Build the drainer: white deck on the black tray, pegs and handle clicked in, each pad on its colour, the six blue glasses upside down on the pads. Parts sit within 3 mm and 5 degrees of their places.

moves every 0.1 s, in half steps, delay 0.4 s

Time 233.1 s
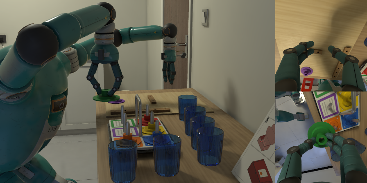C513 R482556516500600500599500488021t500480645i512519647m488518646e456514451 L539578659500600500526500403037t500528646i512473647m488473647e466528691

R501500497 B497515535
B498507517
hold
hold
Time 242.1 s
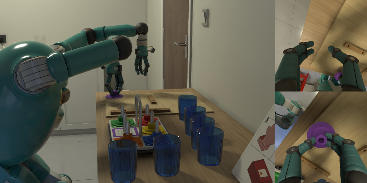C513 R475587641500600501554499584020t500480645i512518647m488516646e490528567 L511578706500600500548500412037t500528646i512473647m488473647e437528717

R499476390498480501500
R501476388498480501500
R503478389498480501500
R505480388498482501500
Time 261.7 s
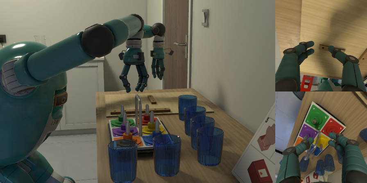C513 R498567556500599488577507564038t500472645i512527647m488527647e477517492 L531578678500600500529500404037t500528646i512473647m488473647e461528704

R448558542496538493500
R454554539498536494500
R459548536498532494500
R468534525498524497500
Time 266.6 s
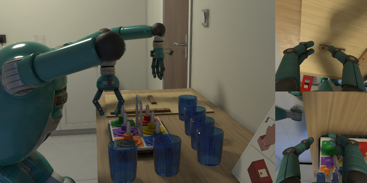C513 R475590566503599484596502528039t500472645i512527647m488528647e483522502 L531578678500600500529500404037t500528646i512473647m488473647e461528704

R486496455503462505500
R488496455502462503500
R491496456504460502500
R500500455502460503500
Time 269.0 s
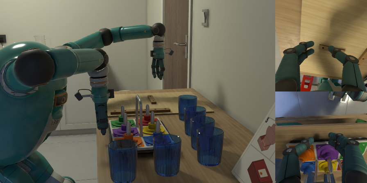C513 R475591521505600501485500599038t500472645i512527647m488527647e442529451 L531578678500600500529500404037t500528646i512473647m488473647e461528704

R501508502
R503516501
R504524500
R506528501
R507524503
R507514503
R507506500
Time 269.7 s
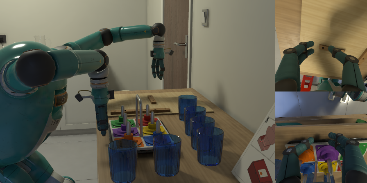C513 R475593521505600501485500599038t500472645i512527647m488527647e443530451 L531578678500600500529500404037t500528646i512473647m488473647e461528704

R506502501
R507502503
R505500504
R504500502
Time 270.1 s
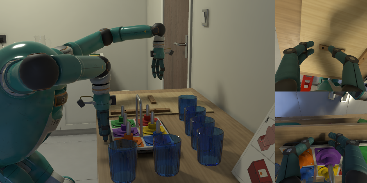C513 R476598521505600501485500599038t500472645i512527647m488527647e445532452 L531578678500600500529500404037t500528646i512473647m488473647e461528704

hold
hold
hold
hold
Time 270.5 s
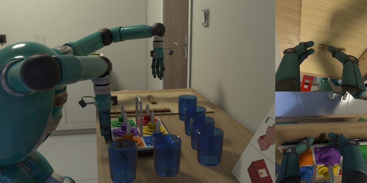C513 R477598522505600501485500599038t500472645i512527647m488526646e446532452 L531578678500600500529500404037t500528646i512473647m488473647e461528704

R501502502m500501501
hold
R501500502m500502501
R502500503
hold
R501502502m500503501
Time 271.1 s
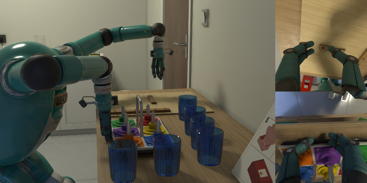C513 R478598522505600501485500599038t500472645i512527647m488526646e446532452 L531578678500600500529500404037t500528646i512473647m488473647e461528704

Rm500504500
hold
hold
Rt500500501
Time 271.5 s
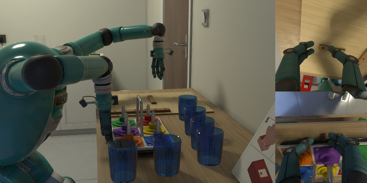C513 R478598522505600501485500599038t500472645i512527647m488526647e447533452 L531578678500600500529500404037t500528646i512473647m488473647e461528704

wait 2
R497500499 L503498489500502500500
R496494500 L506492472t500504500i500496500m500496500
R496482500m500500501 L510486449500506500500t500512500i500488500m500488500
R497470502504502500500m500499500 L512482429500510500500t500520500i500480500m500480500
R502458506512502500500m500498500 L515480408500512500500t500521500i500479500m500479500
R509448511521502499500t500496500i500504500m500502500e466474491 L519480396500512500500
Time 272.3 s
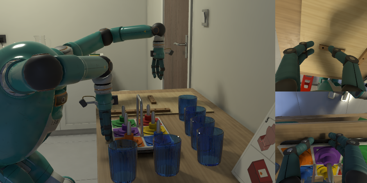C513 R478597522505600501485500599039t500472646i512527647m488529647e447532452 L531577676500600500529500404038t500528646i512473647m488473647e462528703

R515446516528504499500t500488500i500512500m500511500e461480487 L521482390500512500500
R520450520535504499500t500480500i500520500m500520500e460492485 L518484389500512500500
R521454522538504500500t500483500i500517500e463498486 L519486388500514500500
R521452522539504499500e461494487 L519490388500514500500
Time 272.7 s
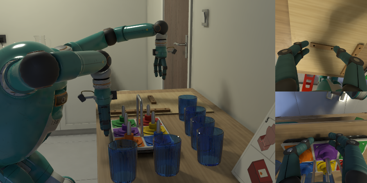C513 R477590524506600507486494599039t500472646i512527647m488528647e442529451 L534573660500600500522500402079t500549646i512453647m488453647e471527695

R519454523540504500500 L521494390500512500500
R521456522539504502500 L521498390498512501500
R522458524539504502500 L519500388497514499500e537494413
R522458524539504499500i500501500 L521504390499514498500
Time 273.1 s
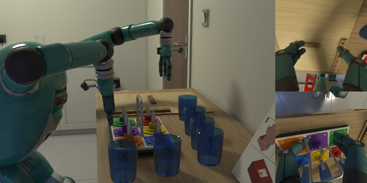C513 R481579529506595532489469594076t500453646i512546647m488546647e434527448 L539570636500600500512500401087t500553646i512449647m488449647e483525680

R520458525539504499500 L518506394499512498500
R520460525539504502500 L518510401500512500500
R522462524540504503500 L515510422500510500500
R520464525540502503500 L510508444500506500500
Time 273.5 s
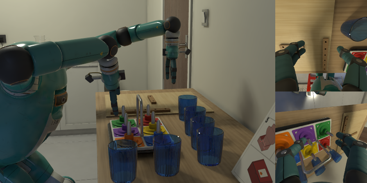C513 R486569535507582557491443582080t500451646i512548647m488548647e429527447 L543570612500600500502500400087t500553646i512449647m488449647e491524661

R520464525539502502500 L506502468499504498500
R520464525536502501500 L503500486
R517472520529502501500
R510484515522500501500
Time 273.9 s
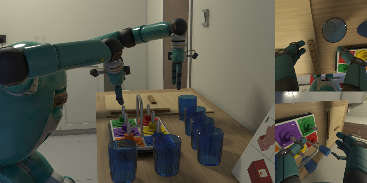C513 R490560540507562578494422562080t500451646i512548647m488548647e429528446 L546572593499600500495500400087t500553646i512449647m488449647e494526644

R507488512517500501500e508520497
R508486509515502502500e508536495
R509486511517502501500e514548496
R513480518524500501500e525566498
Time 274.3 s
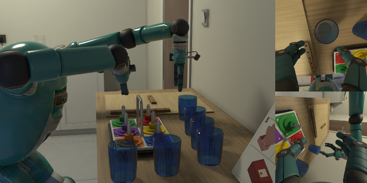C513 R494553545507541591496409542080t500451646i512548647m488548647e430530446 L547572590500600500493500400087t500553646i512449647m488449647e495526642

R518472524534500502500e530584502
R519472523537500503500e529588505
R517474520533500503500e528580511
R512480516525500503500e521562511
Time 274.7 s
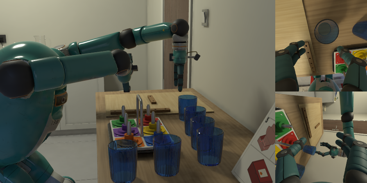C513 R495550548508532595496405532080t500451646i512548647m488548647e432536446 L547572590500600500493500400087t500553646i512449647m488449647e495526642

R509488511517500501500e516546511
R504494507
R502496503503502501500
hold
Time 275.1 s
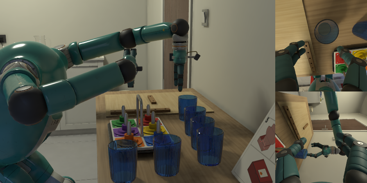C513 R499544552507508599498400508080t500451646i512548647m488548647e439554447 L547571590500600500493500400087t500553646i512449647m488449647e495526642

R500500500500500500500
hold
B500498501
B501494502
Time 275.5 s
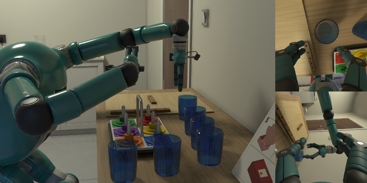C513 R500542554508500600499400500080t500451646i512548647m488548647e440560448 L547572590500600500493500400087t500553646i512449647m488449647e495526642

B501490504
B501486505
R499500498 B502482506
B503479507
B503475509
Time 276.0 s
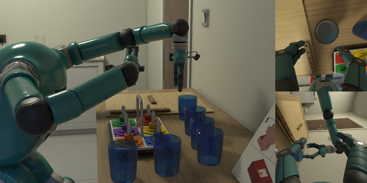C513 R500542553507500600499400500080t500451646i512548647m488548647e441560446 L547572589500600500494500400087t500553646i512449647m488449647e494526641

B503472510
B503469511
B504467512
B504465513
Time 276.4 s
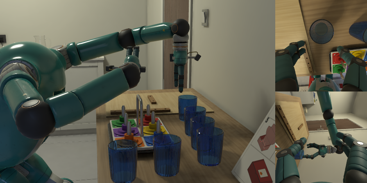C513 R501542547505500600499400500080t500451646i512548647m488548647e445560438 L547572584500600500496500400087t500553646i512449647m488449647e493526634

B504464513
B505463513
B505462514
B505461514
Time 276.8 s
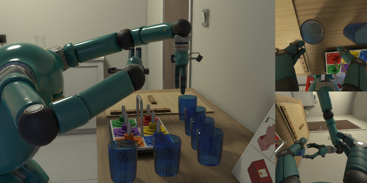C513 R503542537502500600499400500080t500451646i512548647m488548647e451560426 L548572576500600500499500400087t500553646i512449647m488449647e492526624

B504461514
B504462513
B504463513
B504465513
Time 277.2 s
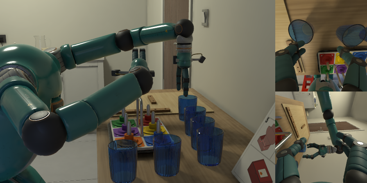C513 R506542526497500600499400500080t500451646i512548647m488548647e458560413 L549572566500600500503500400087t500553646i512449647m488449647e492526611

B504466512
B504469511
B504471510
B503474509
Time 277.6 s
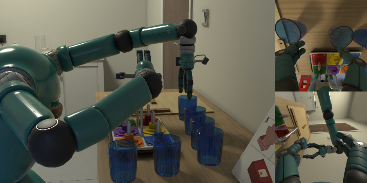C513 R509542514493500600499400500080t500451646i512548647m488548647e465560400 L550572556500600500507500400087t500553646i512449647m488449647e491526599

B502478508
B502482507
B502485506
B501489504
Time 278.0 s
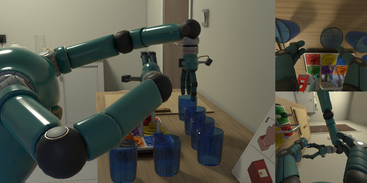C513 R512542505490500600499400500080t500451646i512548647m488548647e472560389 L552572548500600500510500401087t500553646i512449647m488449647e491526590

B501493502
hold
hold
hold
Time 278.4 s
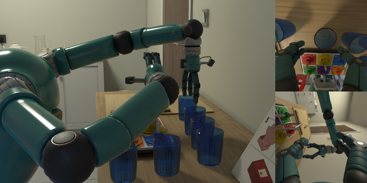C513 R514542500488500599499400500080t500451646i512548647m488548647e476560384 L553572544500600500512500401087t500553646i512449647m488449647e491526585

hold
hold
hold
hold
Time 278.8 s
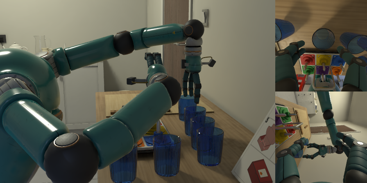C513 R514542499488500599499400500080t500451646i512548647m488548647e476560384 L553572543500600500513500401087t500553646i512449647m488449647e492526584

L503500498
L507500496500498500500
L508502495
L508502495500498500500
hold
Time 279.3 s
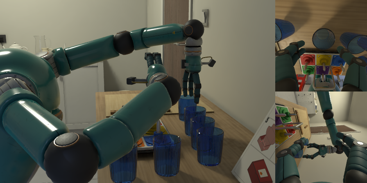C513 R514542499488500599499400500080t500451646i512548647m488548647e476560383 L553572543500600500513500401087t500553646i512449647m488449647e492526584

L502500499
hold
hold
hold
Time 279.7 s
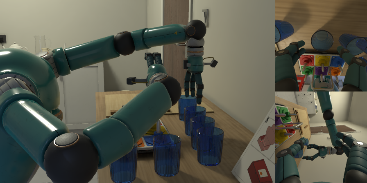C513 R514542499488500599499400500080t500451646i512548647m488548647e476560383 L555572542500600500514500401087t500553646i512449647m488449647e492526582

L502506499
L503516498
L503530498
L502540496
L501548497
L502548499t500494500i500503500m500504500
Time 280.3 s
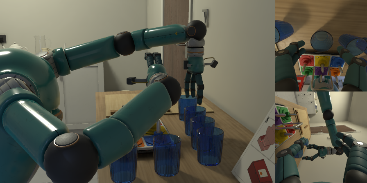C513 R514542499488500599499400500080t500451646i512548647m488548647e476560383 L555573542500600500514500401087t500553646i512449647m488449647e493527581

L502538499t500493500i500504500m500505500
L500524500m500505500
L500510500t500498500i500504500m500505500
Li500504500m500505500
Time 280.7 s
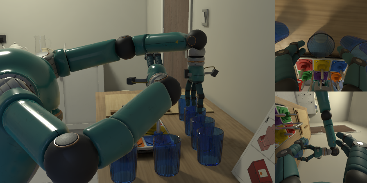C513 R514542499488500599499400500080t500451646i512548647m488548647e476560383 L556583541500600500514500401085t500552646i512449647m488449647e493532583

Li500504500m500505500
Lt500498500i500504500m500505500
Lt500497500i500505500m500499500
Lt500501500m500499500
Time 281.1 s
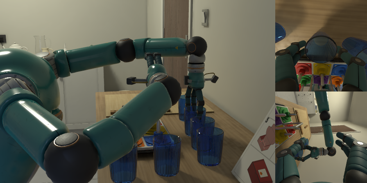C513 R514542499488500599499400500080t500451646i512548647m488548647e476560383 L556586541500600500514500401074t500547646i512455647m488456647e494533583

Lt500500499i500500499m500501500
Lt500490499i500507499m500509499
L500494500t500480497i500514498m500516498
L499484498t500474496i500520497m500520497
L496470498497500499500
L492460498492500498500t500474495i500522497m500522497
L483454499483500496500
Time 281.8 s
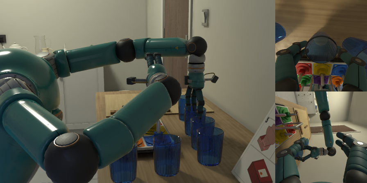C513 R514542499488500599499400500080t500451646i512548647m488548647e476560383 L556586541500600500514500401070t500545645i512458646m488457646e494533583

L475452497475500497500
L466456495467500497500
L461460494465500496500
L461462494462500496500
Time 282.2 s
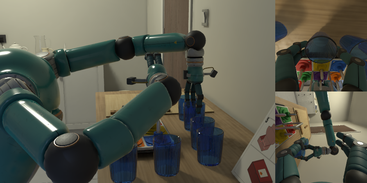C513 R514542499488500599499400500080t500451646i512548647m488548647e476560383 L554578541501600494514493401069t500544645i512459646m488458646e492530587

L461462494460500497500
L461464494460502497500
L460464492462502496500
L460464492461500494500
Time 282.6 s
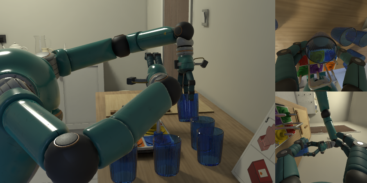C513 R514542499488500599499400500080t500451646i512548647m488548647e476560383 L546570539504595469513468406069t500544645i512459646m488458646e486531603

L460466492461500494500
L461468494460500497500e458520553
L460468492460502497500
L460468492462502496500
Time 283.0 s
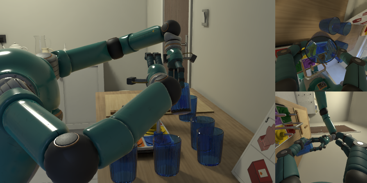C513 R514542499488500599499400500080t500451646i512548647m488548647e476560383 L538562536508582443511442419069t500544645i512459646m488458646e478535616

L460470492462500496500
L461472491461500494500
L461474491461502494500
L461476491460502497500
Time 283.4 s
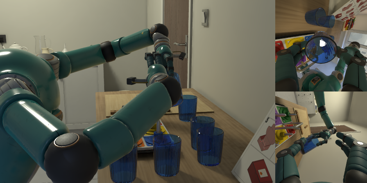C513 R514542499488500599499400500080t500451646i512548647m488548647e476560383 L529555534510562422509421439069t500544645i512459646m488458646e469540627

L460476490460502497500
L460476490461500494500
L462478488461500494500
L466482491466502495500
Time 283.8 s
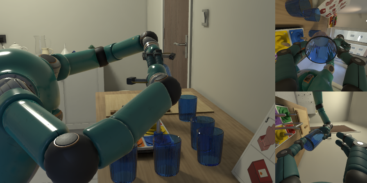C513 R514542499488500599499400500080t500451646i512548647m488548647e476560383 L521548532511536408506407464069t500544645i512459646m488458646e460548634

L473486491473502498500
L482490495482500497500
L489494497489500497500
hold
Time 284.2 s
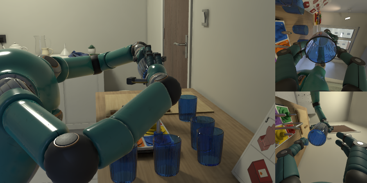C513 R514542499488500599499400500080t500451646i512548647m488548647e476560383 L513543529513510401502400491069t500544645i512459646m488458646e454558637

hold
hold
hold
hold
